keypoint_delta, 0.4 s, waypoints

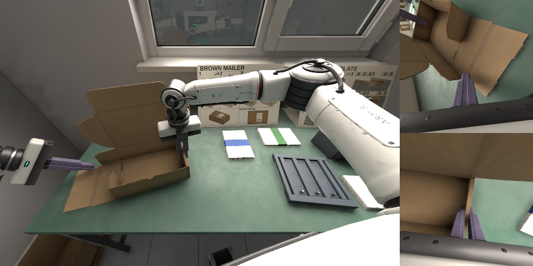R -65 431 323, 0 100 0, 95 0 31, 9. L -416 447 281, 62 72 32, -37 63 -69, 0. Base. Head -16 44. Camera 1206, 0 69 72, 100 0 0

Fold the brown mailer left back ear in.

R500501500509499503492499498 L528510528500489523500486520 B500500500 E501500
